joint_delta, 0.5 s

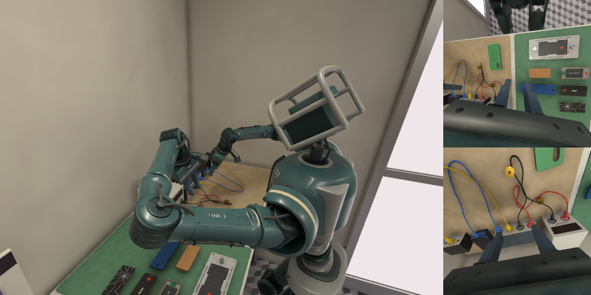R joints 88 41 -83 110 74 -83 54, 496 -131 177, 35 9 -93, -24 97 0, 60. L joints 119 52 -99 110 -52 90 -124, 370 169 292, -18 -26 -95, 1 96 -27, 27. Torso joints 423. Base. Camera -66 693 775, 48 -76 -43, -84 -54 3

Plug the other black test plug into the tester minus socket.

done
